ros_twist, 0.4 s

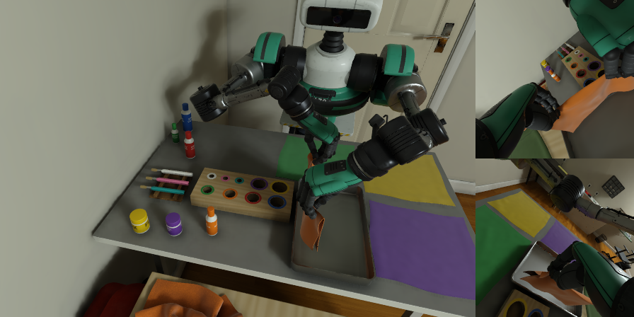R 465 21 167, 0 -1 -100, -10 100 -1, 0, tips 15 45 122, 22 52 126, 5 51 127, -12 43 119, -27 49 109. L 637 39 165, -1 0 -100, -9 100 0, 0, tips 17 -48 121, 20 -61 125, 4 -56 126, -12 -52 122, -28 -55 109. Base. Camera 1106 10 630, -75 -24 -61, -31 95 1

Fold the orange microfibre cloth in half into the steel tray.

right_twist: {linear: {x: -0.001, y: 0.016, z: -0.050}, angular: {x: 0.00, y: 0.00, z: 0.00}}
right_gripper: {position: 0.000}
right_thumb: {thumb_x: 0.000, thumb_y: 0.000, thumb_z: 0.000}
right_index: {index_x: 0.000, index_y: 0.000, index_z: 0.000}
right_middle: {middle_x: 0.000, middle_y: 0.000, middle_z: 0.000}
right_ring: {ring_x: 0.000, ring_y: 0.000, ring_z: 0.000}
right_little: {little_x: 0.000, little_y: 0.000, little_z: 0.000}
left_twist: {linear: {x: 0.000, y: 0.011, z: -0.046}, angular: {x: 0.00, y: 0.00, z: 0.00}}
left_gripper: {position: 0.000}
left_thumb: {thumb_x: 0.000, thumb_y: 0.000, thumb_z: 0.000}
left_index: {index_x: 0.000, index_y: 0.000, index_z: 0.000}
left_middle: {middle_x: 0.000, middle_y: 0.000, middle_z: 0.000}
left_ring: {ring_x: 0.000, ring_y: 0.000, ring_z: 0.000}
left_little: {little_x: 0.000, little_y: 0.000, little_z: 0.000}
cmd_vel: {linear: {x: 0.000, y: 0.000}, angular: {z: 0.000}}
